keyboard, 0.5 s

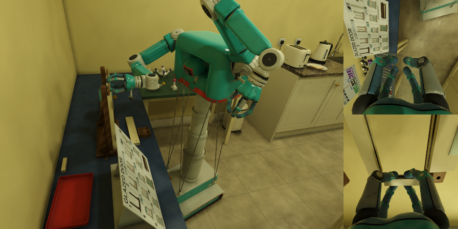R -278 442 921, -96 -1 -27, 18 -76 -62, 21, tips 0 -17 122, 18 0 122, 0 18 122, -18 0 122. L 260 386 628, -33 94 -3, 38 16 91, 19, tips 0 16 123, 17 0 123, 0 -16 123, -17 0 123. Base. Camera 1585, 4 55 84, 100 -7 0

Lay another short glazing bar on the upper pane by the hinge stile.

R> f5 x15 L> x1
